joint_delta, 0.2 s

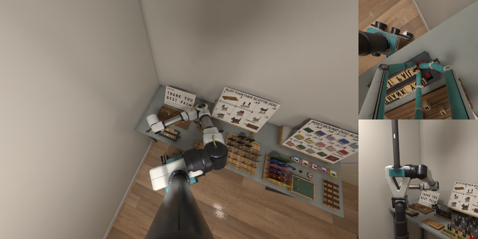R joints 58 19 -93 116 56 -91 109, 383 65 30, 0 0 -100, 98 -20 0, 18, tips 0 -18 199, 9 5 197, -15 10 199. Torso joints 485. Base. Camera 30 -22 1144, 34 -11 -93, -31 -95 0

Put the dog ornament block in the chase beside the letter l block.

R500500499500500500500485t500503499i500500500m502495499 B500500500
